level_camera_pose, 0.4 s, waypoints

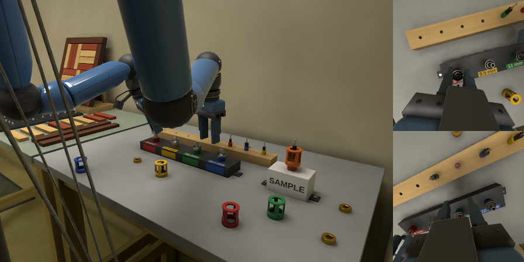R 42 278 826, 4 100 6, 64 2 -77, 43. L -138 273 913, 31 94 16, 46 0 -89, 27. Base. Camera 1203, 0 30 95, 100 0 0
R511569456504600506564502423043 L465568478531594516546500411027 B500500500

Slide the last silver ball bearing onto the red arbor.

R543575476519595524577501437043 L465568478531594515546500411000
